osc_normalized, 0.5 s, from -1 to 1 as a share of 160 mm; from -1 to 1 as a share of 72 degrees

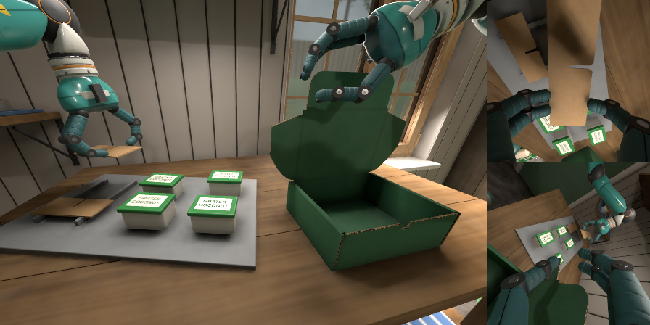R 453 -176 268, 13 86 -49, 45 39 80, 28, tips 0 -23 145, 12 22 147, -12 22 147. L 588 205 133, 5 -15 -99, 82 -55 13, 48, tips 0 33 131, 12 -31 131, -12 -31 131. Base. Head -10 22. Camera 196 -16 244, 92 -16 -37, -17 -99 0

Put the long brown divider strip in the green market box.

[0.286, 0.611, 0.135, -0.185, -0.154, 0.229, 0.56, 0.000, 0.000, 0.000, 0.000, 0.000, 0.000, 0.000, 0.000, 0.000, -0.329, -0.279, 0.306, -0.186, -0.110, -0.403, 0.48, 0.000, -0.007, -0.002, 0.000, 0.006, -0.002, 0.000, 0.006, -0.003, 0.000, 0.000, 0.000, 0.000, 0.000]
